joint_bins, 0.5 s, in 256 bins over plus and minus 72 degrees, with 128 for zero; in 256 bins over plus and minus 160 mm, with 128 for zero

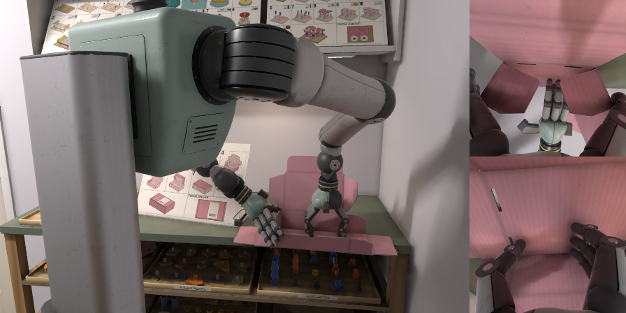R joints 79 16 -109 64 -60 -1 22, 617 -104 22, 7 6 -100, -46 89 2, 70, tips 0 -44 145, 23 43 146, 0 43 146, -23 43 146. L joints 61 40 -107 99 -6 -12 -28, 529 0 37, 37 -68 -63, 89 45 4, 126, tips 0 102 125, 23 -102 129, 0 -103 128, -23 -102 129. Torso joints 860. Base. Camera -431 -592 508, 76 62 -21, 63 -78 -2

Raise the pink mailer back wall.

128 128 128 128 128 128 128 143 128 128 128 128 128 128 128 128 128 128 128 128 129 128 129 125 125 134 132 255 128 128 128 128 142 137 128 129 128 128 136 133 128 128 128 128
